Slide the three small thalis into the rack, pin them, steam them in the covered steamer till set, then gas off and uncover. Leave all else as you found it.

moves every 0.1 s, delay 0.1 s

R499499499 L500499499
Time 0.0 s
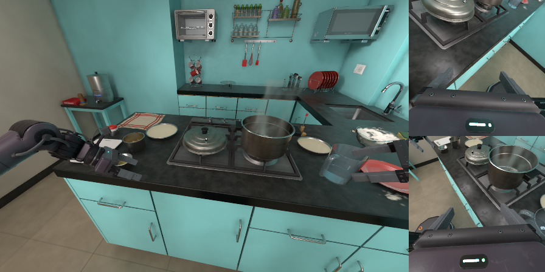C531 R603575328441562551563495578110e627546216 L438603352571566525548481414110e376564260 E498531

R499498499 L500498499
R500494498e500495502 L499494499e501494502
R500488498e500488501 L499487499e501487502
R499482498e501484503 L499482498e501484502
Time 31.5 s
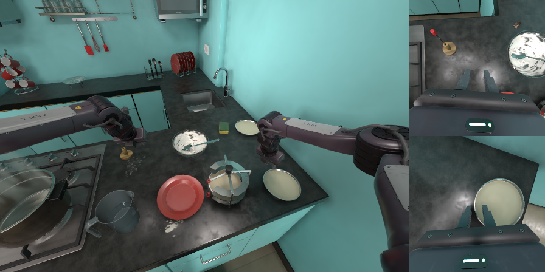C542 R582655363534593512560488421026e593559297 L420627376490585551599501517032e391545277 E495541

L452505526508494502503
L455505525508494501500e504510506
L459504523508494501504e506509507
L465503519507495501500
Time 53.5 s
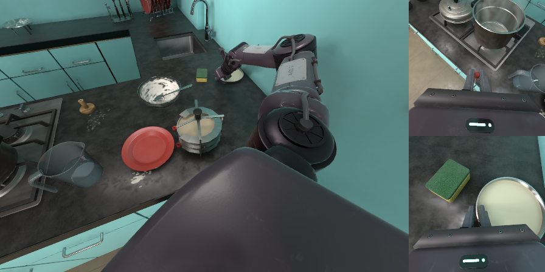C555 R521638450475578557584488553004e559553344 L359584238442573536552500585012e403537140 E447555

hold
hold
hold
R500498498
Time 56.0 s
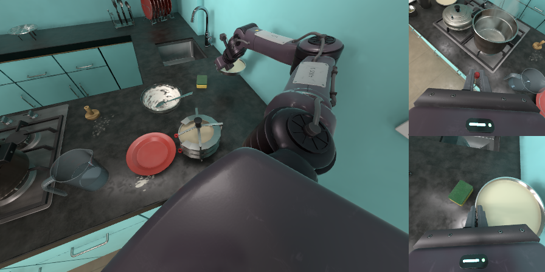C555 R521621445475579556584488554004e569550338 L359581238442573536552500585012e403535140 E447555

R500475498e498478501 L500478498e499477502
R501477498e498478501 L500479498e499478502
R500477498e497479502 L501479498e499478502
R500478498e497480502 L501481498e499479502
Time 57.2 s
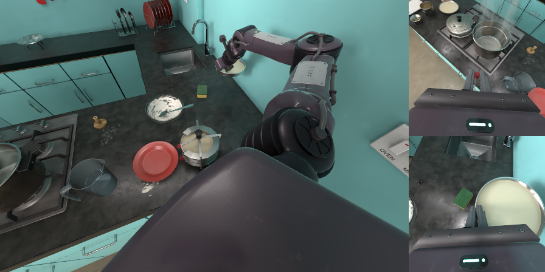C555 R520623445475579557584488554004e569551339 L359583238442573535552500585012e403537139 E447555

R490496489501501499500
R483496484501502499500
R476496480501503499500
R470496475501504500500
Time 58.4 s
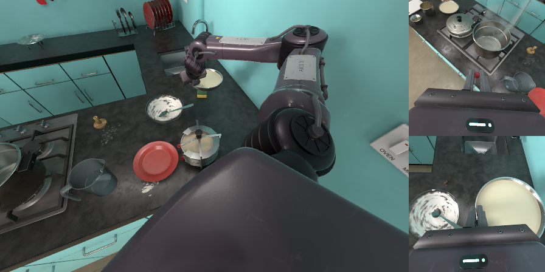C555 R482622415486578561592488537004e560548343 L359583238442573535552500585012e403536140 E447555

R464498467501505500500
R465499466500505499500
R466500466500505499500
R467502466501506499500e451494505
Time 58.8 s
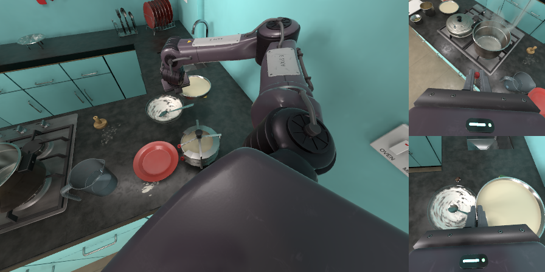C555 R464622399492578562595488528004e541546349 L359583238442573535552500585012e404536140 E447555

R467501466501506499500e449496502
R468502465501506499500e448496498
R469504464500506499500e444492494
R469504464500506499500e443483487
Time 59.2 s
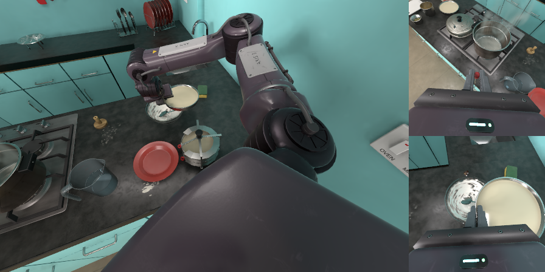C555 R449625384498578562597488519004e519543348 L360583238442573536552500585012e404537140 E447555

R470504464501506500500e443482482
R472504464501506499500e445485477
R471505464500506499500e445489472
R471505465501506499500e448497469
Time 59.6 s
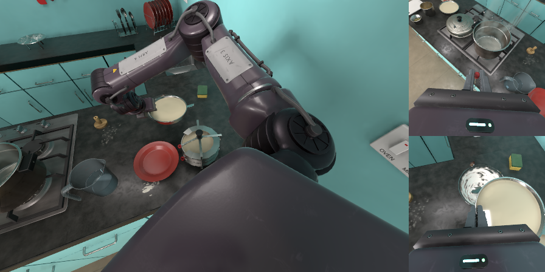C555 R437627370503578562599488510004e501537342 L360583238442573536552500585012e404536140 E447555

R472505464501506499500e451499465
R475507463500506499500e457504465
R479508464500505499500e463505465
R491513467500504499500e473507472
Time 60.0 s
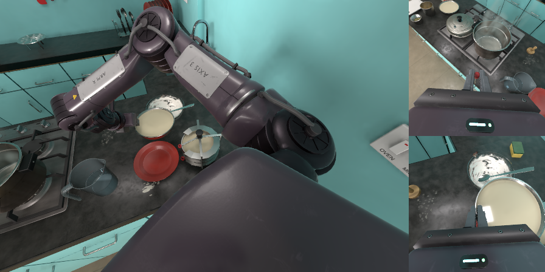C555 R423631352510578562599488500004e476537325 L360583238442573536552500585012e405537140 E447555

R503516471500504499500e481508479
R512517476500503499500e488505485
R515515481500502499500e493504491
R513511485500502499500
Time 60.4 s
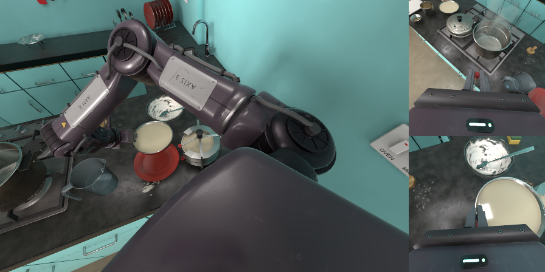C555 R425638342512578561599488495004e472538320 L360583238442573536552500585012e405536140 E447555

R509507490
R505503494500501499500
R503500498
hold
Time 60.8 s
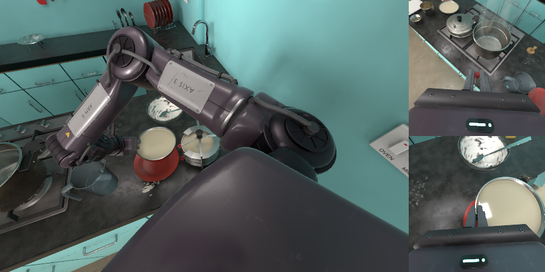C555 R428642338514578561599488493004e470541318 L360584238442573536552500585012e404537140 E447555

hold
hold
hold
R503498500
R503499502
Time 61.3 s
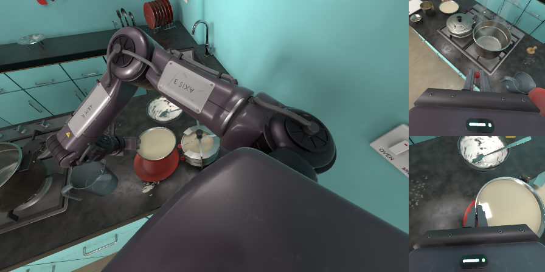C555 R428642339514578561599488493004e470541318 L360584238442573536552500585012e404537140 E447555

R503499502
hold
hold
hold
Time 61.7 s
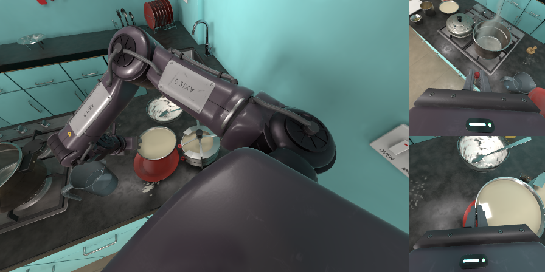C555 R428642339514578561599488493004e471541319 L360584238442573536552500585012e404537140 E447555

R508498500
R514498501
R519498503
R522497503e507491506
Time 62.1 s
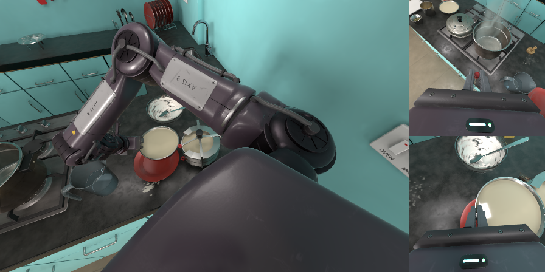C555 R433642340514578561599488493004e473539322 L360584238442573536552500585012e404537140 E447555

R523497502e506486503
R522496501e506490504
R522497502e508494507
R522498502e509495508
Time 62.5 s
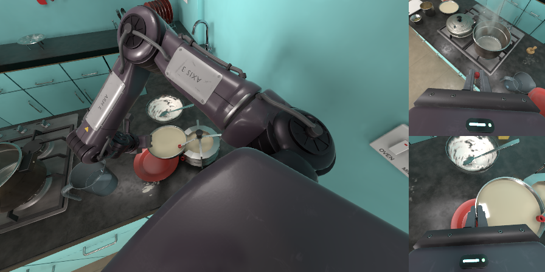C555 R441641340513578561599488493004e476535324 L360583238442573536552500585012e404537140 E447555

R524498503e509495508
R526499503500501499500e510496509
R527500502e511496509
R528499502
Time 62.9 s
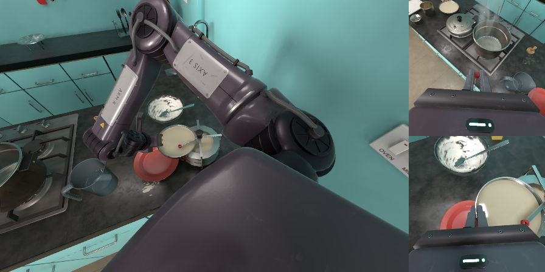C555 R453641342514578561599489492004e482532329 L360583238442573536552500585012e404537140 E447555

R528498502
R527499503
R526499503
R524498502
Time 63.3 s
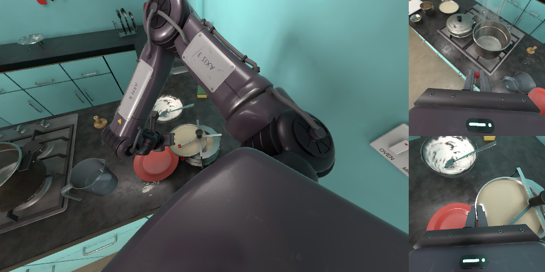C555 R463641343514578561599488492004e486531332 L360583238442573536552500585012e404537140 E447555

R520498502
R517499502
R516499501
R515499500
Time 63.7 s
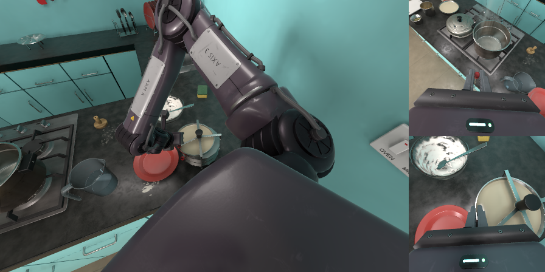C555 R471641344514578561599488492004e492530336 L359583238442573536552500585012e404537140 E447555

R513499500
R510500501500500500513
hold
hold
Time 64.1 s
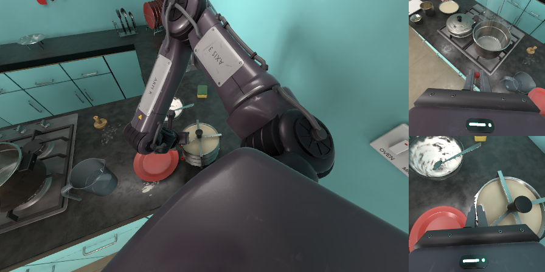C555 R475641344513578561599489492004e494530337 L359583238442573536552500585012e404537140 E447555

hold
R501500499
hold
R502500500
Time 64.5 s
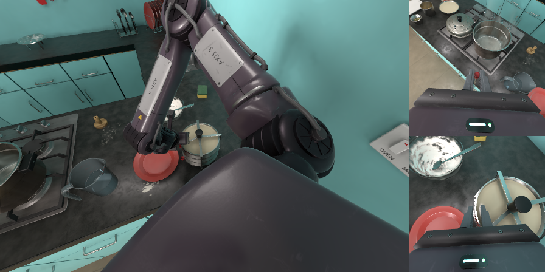C555 R475641344514578561599488492017e494530337 L359583238442573536552500585012e404537140 E447555

hold
R502498500 L503499501
R501493500 L507500504500502500500
R500487500 L512500509500504500500
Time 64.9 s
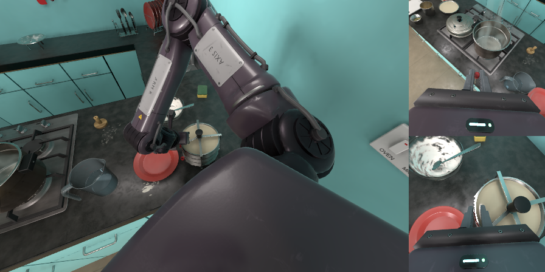C555 R475641344514578561599488492017e494530337 L360583239442573536552500585012e404536140 E447555

R495481500e503485496 L519501515500506500500
R488476502e500478491 L526502520500508500500
R479473506500499500500e501478491 L532504525500510500500
R474472513500497500506e506482495 L537505530500512500500
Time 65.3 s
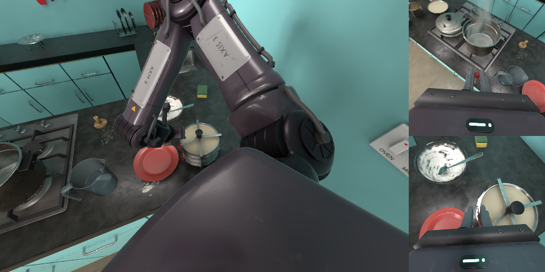C555 R469630346514578561599488493017e496521335 L371585248447573543563500578012e402534145 E447555

R480474528499494501500e521485503 L541505534500514500500
R490478542499492502512 L543504536500514500500
R497481548498490503500e550498518 L545504537500514500500
R502484549498488503520e560513523 L546504536500515500500
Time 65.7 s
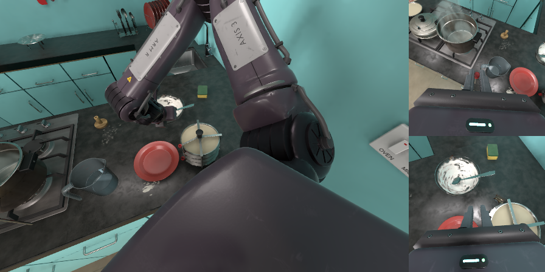C555 R463620362505580560599490505029e512516339 L389588263457573553578500563012e397527157 E447555

R510487549499487503500e568527523 L545505535501515500500
R517491546499487502509e573536518 L544505534501514500500
R523496542499487502500e576544509 L543505533500514500500
R529500539499487503507e573550499 L543505533500514500500
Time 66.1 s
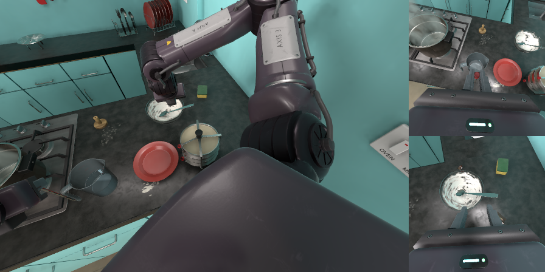C555 R467616380492581558597494522046e535526345 L406590276468573560588500547012e394523168 E447555

R531502536499488503500e563549491 L543504533501514500500
R530503532499489502505e550541486 L543504533501515500500
R525502526499490501500e534527485 L542504532500515500500
R519500520499492501500 L542504532500515500500
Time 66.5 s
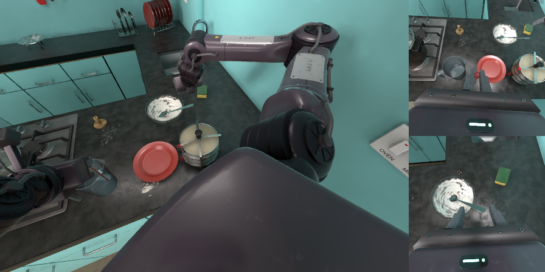C555 R481618397478582553592499540058e567549339 L427592294484573566597501523012e394520191 E447555

R513500514500494501500 L542503532500515500500e507500541
R509500508500496501500 L542501532501516499500e510500538
R506499503 L543501532501516499500
R502498500500500500503 L543501531500516500500
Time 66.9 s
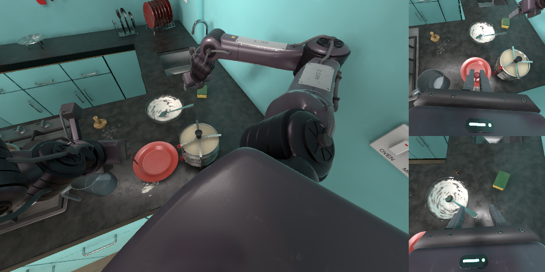C555 R486618402474582551589500546058e572552336 L446594309501573568600500499012e398520209 E447555

R500499498 L543500531500516500500
L542500531501516500500
L540501530501515500500
L537502527501513500500e519505531
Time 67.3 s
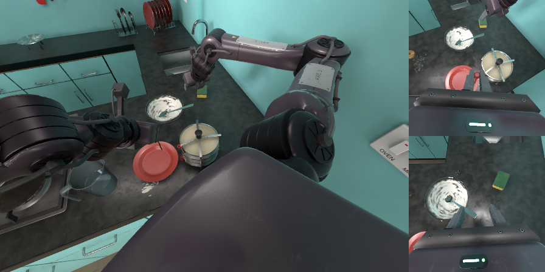C555 R485618402474582551589500545061e572552336 L463594322515573566597500478012e403522220 E447555

L530504520501511500500
L521508513500508500500
L510511505
L502511500
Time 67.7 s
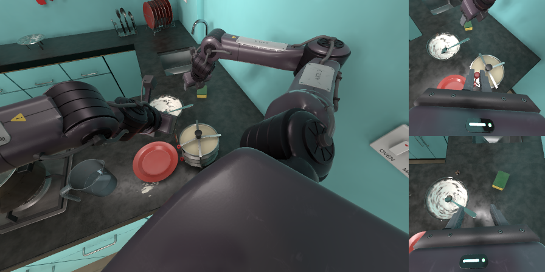C555 R485618401474582551589500545061e571552336 L475598331524573563593500464012e409525231 E447555

L499507498
hold
hold
hold
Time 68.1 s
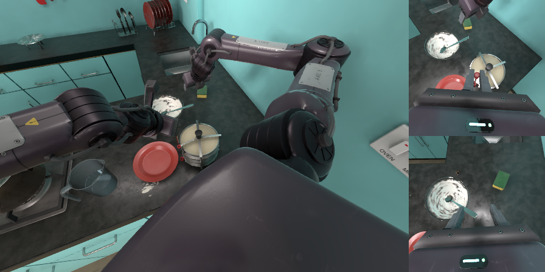C555 R485618401474582551589500545061e572552336 L475601331525573564593500464012e410527233 E447555

hold
hold
R499498497 L499499497
R498498496 L498499497
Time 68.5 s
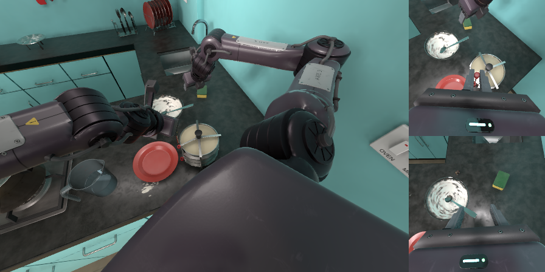C555 R485618401474582551589500545061e572552336 L475601331524573563593500464012e410527233 E447555

hold
hold
hold
L500504498501500499500
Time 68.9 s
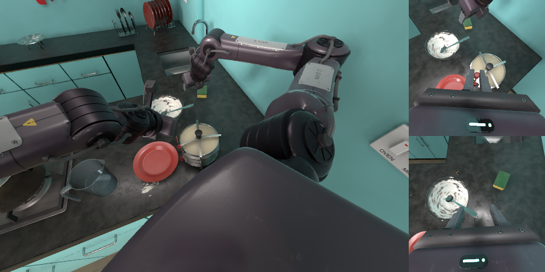C555 R485618401474582551589500545061e571552336 L474601331524573563593500464012e409526232 E447555

L500509497502501499500
L499510497502501499500
L499510498502500499500
L500510498
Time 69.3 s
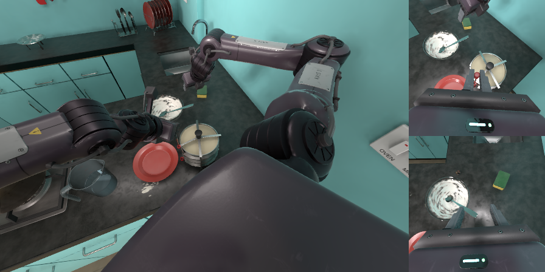C555 R485618401474582551589500545061e571552336 L474604330526571565593500463012e408529232 E447555

L501510498
L501510498
L500512498
L500516498
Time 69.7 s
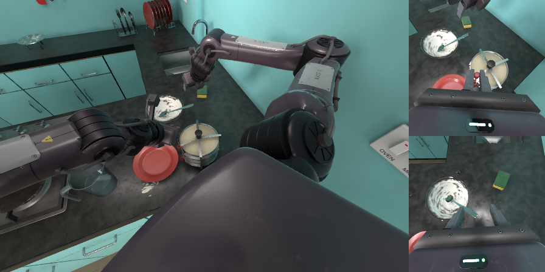C555 R485618401474582551589500545061e571552336 L474610330526571565593500463012e407532233 E447555

L500521499
L500524499
L501524498
L500524498e503513506
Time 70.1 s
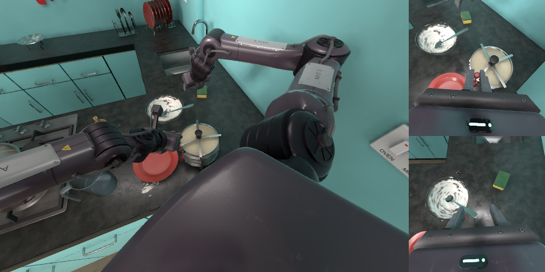C555 R485618401474582551589500545061e571552336 L474620330526571565593500463012e408538235 E447555

L500523498e504513507
L500519498e503511505
L500515498
L500513498
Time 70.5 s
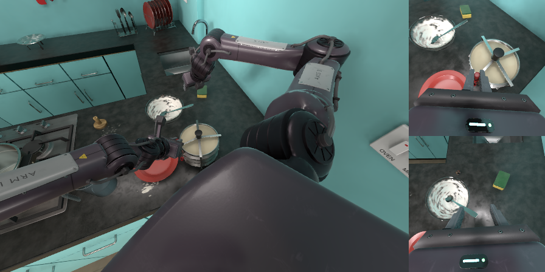C555 R485618401474582551589500545061e571552336 L474629330526571565593500463012e409543237 E447555

L500512498
L500511498
L500510498500500500523
L500505498
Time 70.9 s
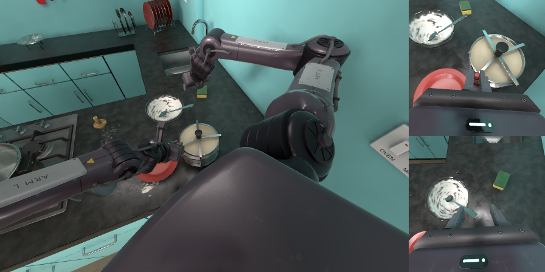C555 R485618401474582551589500545061e571552336 L474635330526571566593500463012e409547238 E447555

hold
hold
hold
hold
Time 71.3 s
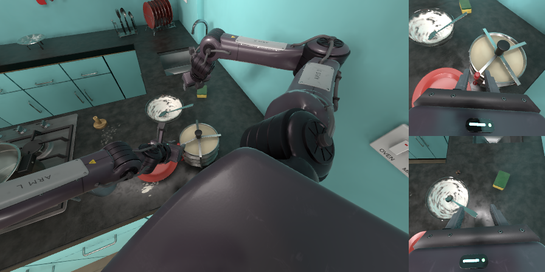C555 R485618401474582551589500545061e571552336 L474636330526571565593500463035e409548238 E447555

L501499498
hold
L500498497
L499492495
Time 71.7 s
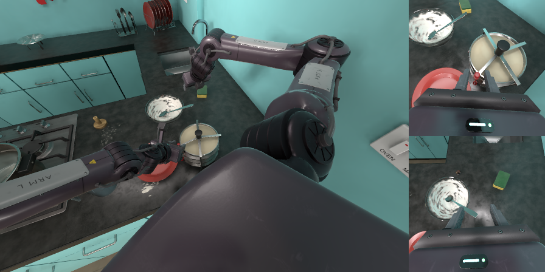C555 R485618401474582551589500545061e571552336 L474636330526571565593500463035e409547238 E447555

L497484492
L495477488
L492473485500499500500
L480474481499495500500
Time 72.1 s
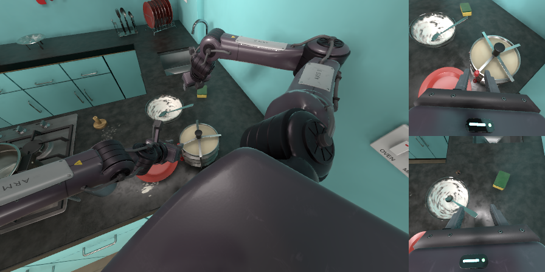C555 R485618401474582551589500545061e571552336 L472627326526571566593500464035e405541233 E447555

L468478477498491500500
L459482474498488500500e484483471
L455486474497486500500e485484469
L454488474497486500500e486487468
